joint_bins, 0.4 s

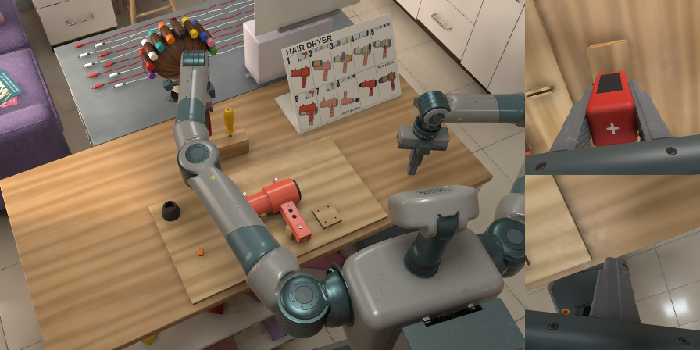R joints 94 53 -85 130 -82 95 -82, 461 -242 179, 0 0 -100, -34 -94 0, 0. L joints 92 21 -86 37 -93 94 -70, 819 294 157, 0 0 -100, 100 6 0, 42. Torso joints 666. Base. Camera -367 462 1502, 57 -17 -80, -29 -96 0

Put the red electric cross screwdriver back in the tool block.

128 128 128 128 128 128 128 0 128 126 128 124 128 128 126 135 128 128 128 128
